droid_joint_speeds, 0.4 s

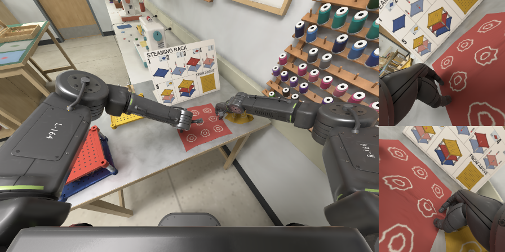R joints 80 37 -107 78 63 -33 38, 628 -165 12, 0 0 -100, 93 36 0, 7, tips 13 26 104, 13 54 104, 6 36 57, -8 34 51, -18 33 47. L joints 93 12 -126 93 51 -68 120, 543 48 13, 0 0 -100, -93 -36 0, 16, tips 12 -19 105, 12 -60 105, 6 -36 63, -8 -34 56, -18 -33 50. Torso joints 701. Base. Head 0 52. Camera 126 -1 564, 62 0 -79, 0 -100 0

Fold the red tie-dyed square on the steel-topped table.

[0.00, 0.00, 0.00, 0.00, 0.00, 0.00, 0.00, 1.00, 0.001, 0.028, -0.009, 0.004, -0.026, -0.008, 0.000, 0.001, -0.005, 0.000, 0.000, -0.004, 0.001, 0.003, -0.003, 0.01, 0.01, 0.00, 0.01, 0.00, 0.00, 0.00, 1.00, -0.001, -0.016, -0.001, 0.002, 0.014, 0.000, 0.000, 0.000, 0.000, 0.000, 0.000, 0.000, 0.000, 0.000, 0.000, 0.000, 0.000, 0.000, 0.000, 0.00, 0.00]
